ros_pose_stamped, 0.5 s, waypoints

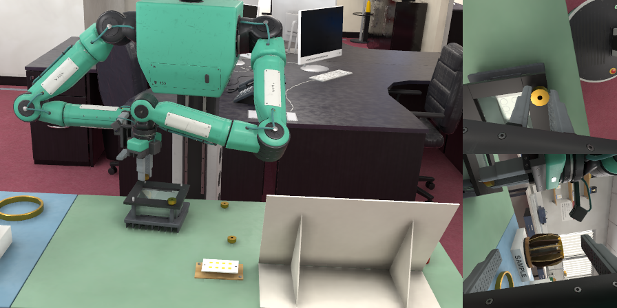R 319 -168 179, 100 0 0, 0 0 100, 110. L 420 -63 112, -1 -1 -100, -94 33 1, 23. Base. Camera 2004 375 805, -93 -11 -35, -13 99 4
right_pose: {position: {x: 0.3190, y: -0.1680, z: 0.1794}, orientation: {x: 0.499, y: 0.501, z: 0.500, w: 0.500}}
right_gripper: {position: 0.1100}
left_pose: {position: {x: 0.4198, y: -0.0627, z: 0.1119}, orientation: {x: 0.577, y: -0.817, z: 0.002, w: 0.007}}
left_gripper: {position: 0.0233}
base: {forward: 0.0000, left: 0.0000, turn_left: 0.000}

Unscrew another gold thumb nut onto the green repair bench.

right_pose: {position: {x: 0.3188, y: -0.1683, z: 0.1796}, orientation: {x: 0.499, y: 0.501, z: 0.499, w: 0.500}}
left_pose: {position: {x: 0.4151, y: -0.0035, z: 0.1452}, orientation: {x: 0.261, y: -0.965, z: 0.001, w: 0.005}}
left_gripper: {position: 0.0002}
base: {forward: -0.0001, left: 0.0000, turn_left: 0.000}
